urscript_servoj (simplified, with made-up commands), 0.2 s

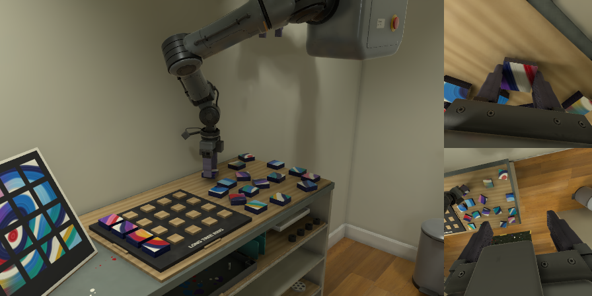R joints 138 33 -116 119 -73 35 172, 407 -157 508, 0 0 -100, 0 -100 0, 94. L joints 62 33 -104 88 -58 -22 -14, 408 179 43, 0 -1 -100, 42 -91 1, 49. Torso joints 737. Base. Camera -545 1195 577, 63 -71 -31, -75 -66 1
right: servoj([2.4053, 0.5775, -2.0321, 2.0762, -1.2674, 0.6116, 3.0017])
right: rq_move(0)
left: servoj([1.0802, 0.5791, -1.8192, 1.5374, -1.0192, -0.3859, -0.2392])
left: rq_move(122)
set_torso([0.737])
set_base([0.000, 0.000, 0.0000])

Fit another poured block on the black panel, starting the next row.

left: servoj([1.1006, 0.6366, -1.7989, 1.6027, -1.0602, -0.3865, -0.1877])
left: rq_move(146)
set_base([0.000, 0.000, 0.0002])
